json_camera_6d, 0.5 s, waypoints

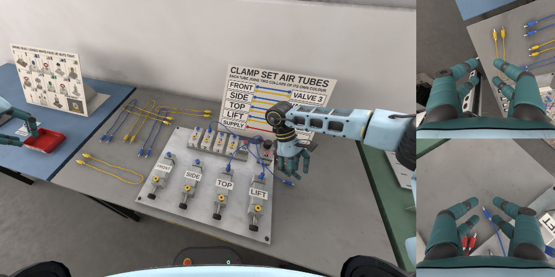R 312 117 569, 39 88 27, -81 47 -36, 23, tips 19 -19 131, 19 20 131, -19 20 131, -19 -20 131. L -552 -8 483, 12 67 73, 55 -66 51, 25, tips 19 20 131, 19 -20 131, -19 -20 131, -19 20 131. Base. Head -1 52. Camera 611, 0 -62 -79
{"right": {"position": [0.312, 0.117, 0.569], "rotation": [0.440, 0.074, -0.895, -0.808, 0.468, -0.359], "gripper": 0.023, "thumb": [0.019, -0.019, 0.131], "index": [0.019, 0.020, 0.131], "middle": [-0.019, 0.020, 0.131], "ring": [-0.019, -0.020, 0.131]}, "left": {"position": [-0.552, -0.008, 0.483], "rotation": [-0.825, -0.344, 0.448, 0.553, -0.658, 0.511], "gripper": 0.025, "thumb": [0.019, 0.020, 0.131], "index": [0.019, -0.020, 0.131], "middle": [-0.019, -0.020, 0.131], "ring": [-0.019, 0.020, 0.131]}, "base": [0.000, 0.000, 0.000], "head": [-0.015, 0.905]}

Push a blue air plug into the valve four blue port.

{"right": {"position": [0.304, 0.134, 0.585], "rotation": [0.578, -0.180, -0.796, -0.511, 0.680, -0.526], "gripper": 0.014, "thumb": [0.019, -0.016, 0.130], "index": [0.019, 0.015, 0.130], "middle": [-0.019, 0.016, 0.129], "ring": [-0.019, -0.016, 0.130]}, "left": {"position": [-0.552, -0.008, 0.483], "rotation": [-0.825, -0.344, 0.448, 0.553, -0.658, 0.511], "gripper": 0.025, "thumb": [0.019, 0.020, 0.131], "index": [0.019, -0.020, 0.132], "middle": [-0.019, -0.020, 0.132], "ring": [-0.019, 0.021, 0.132]}, "base": [0.000, 0.000, 0.000], "head": [-0.015, 0.905]}
